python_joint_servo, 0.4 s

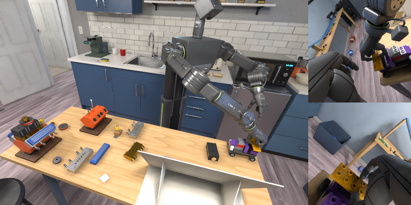R joints 84 14 -121 73 67 -18 35, 590 26 929, 6 6 -100, 68 73 8, 17, tips 15 19 90, 15 59 91, 5 38 53, -9 36 47, -18 35 43. L joints 58 46 -68 121 41 -74 51, 490 107 1042, 0 0 -100, -94 34 0, 54, tips 13 6 104, 13 -84 105, 5 -36 62, -8 -34 55, -18 -33 50. Torso joints 840. Base. Camera 840 -728 1508, -75 42 -51, 47 88 4
right.servo_j([1.462, 0.247, -2.104, 1.270, 1.169, -0.321, 0.608])
right.gripper.move(0.017)
right.move_thumb(0.015, 0.019, 0.090)
right.move_index(0.015, 0.059, 0.091)
right.move_middle(0.005, 0.038, 0.053)
right.move_ring(-0.009, 0.036, 0.047)
right.move_little(-0.018, 0.035, 0.043)
left.servo_j([1.008, 0.804, -1.194, 2.111, 0.720, -1.299, 0.886])
left.gripper.move(0.054)
left.move_thumb(0.013, 0.006, 0.104)
left.move_index(0.013, -0.084, 0.105)
left.move_middle(0.005, -0.036, 0.062)
left.move_ring(-0.008, -0.034, 0.055)
left.move_little(-0.018, -0.033, 0.050)
torso.move(0.840)
base.move(0.000, 0.000, 0.000)

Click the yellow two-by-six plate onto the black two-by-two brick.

right.servo_j([1.438, 0.232, -2.111, 1.233, 1.180, -0.302, 0.589])
right.gripper.move(0.001)
right.move_thumb(0.014, 0.027, 0.088)
right.move_index(0.017, 0.047, 0.086)
right.move_ring(-0.009, 0.035, 0.047)
left.servo_j([1.010, 0.801, -1.194, 2.103, 0.724, -1.296, 0.881])
